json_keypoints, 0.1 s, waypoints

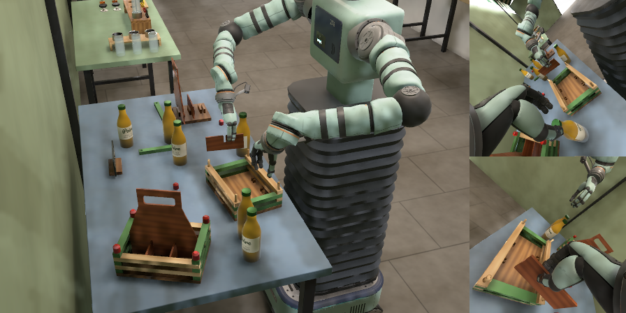R 403 39 166, 0 -1 -100, 19 98 -1, 0, tips 13 31 104, 18 43 106, 4 44 106. L 402 349 243, 0 0 -100, -27 96 0, 34, tips 13 -16 105, 18 -62 106, 4 -63 106. Base. Camera 802 1418 1019, -24 -81 -54, -96 29 -1
{"right": {"points": [402.9, 39.8, 286.3, 400.7, 29.3, 166.3, 404.5, 49.0, 166.2], "thumb": [12.6, 30.8, 103.9], "index": [18.2, 43.1, 105.5], "middle": [4.0, 43.6, 105.5]}, "left": {"points": [401.7, 349.6, 363.0, 394.6, 375.3, 242.9, 409.0, 323.3, 243.0], "thumb": [12.5, -15.9, 104.6], "index": [17.6, -62.2, 105.5], "middle": [3.8, -62.8, 105.7]}, "base": [0.0, 0.0, 0.000]}

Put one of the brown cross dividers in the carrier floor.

{"right": {"points": [382.6, 111.1, 282.5, 382.5, 101.6, 162.5, 382.4, 121.6, 162.6], "thumb": [14.5, 45.4, 98.5], "index": [17.3, 34.0, 101.5], "middle": [3.6, 37.6, 102.1]}, "left": {"points": [401.7, 349.3, 363.0, 394.5, 375.1, 242.9, 409.0, 322.9, 243.1], "thumb": [12.4, -16.0, 104.6], "index": [17.6, -62.1, 105.5], "middle": [3.8, -62.9, 105.7]}}
